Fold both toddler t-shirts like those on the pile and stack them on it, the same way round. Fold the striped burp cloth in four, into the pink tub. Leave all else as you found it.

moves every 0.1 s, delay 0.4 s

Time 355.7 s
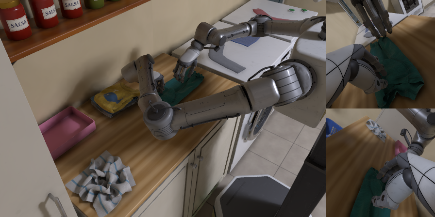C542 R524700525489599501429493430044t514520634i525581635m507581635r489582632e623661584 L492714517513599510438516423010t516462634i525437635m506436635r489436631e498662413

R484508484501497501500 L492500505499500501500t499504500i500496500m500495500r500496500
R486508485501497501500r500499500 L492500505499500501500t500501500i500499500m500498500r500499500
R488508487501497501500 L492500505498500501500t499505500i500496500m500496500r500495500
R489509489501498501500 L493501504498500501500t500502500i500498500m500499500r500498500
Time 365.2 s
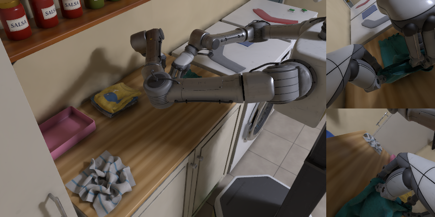C542 R515701520473595488441473424000t519550631i526562636m506560635r489554632e622666581 L494701537501599489441491419000t518451631i520435635m506438635r489442631e497651439

R513495515t503528484 L513495514498499502500t503472484
R513497515498500501500t503528484 L514496514498499501500t503472484
R513499514497500502500t503528484 L513499514498499501500t503472484
R513501514497500502500t503528484 L513500514498500502500t503472484
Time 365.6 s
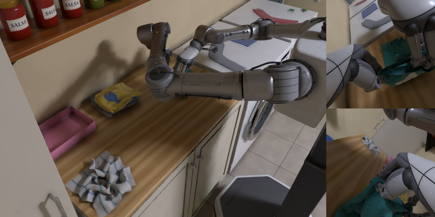C542 R521697527470594484442469425000t519550631i526562636m506560635r489554632e629666585 L499697544498599486442487420000t518451631i520435635m506438635r489442631e499648446

R513504514497500502500t503528484 L513503514497500503500t503472484
R513505514497500502500t503528484 L513504514497499503500t503472484
R513506513497500502500t503528484 L513505514498499502500t503472484
R512506513497500503500t503528484 L513506513498499502500t503472484
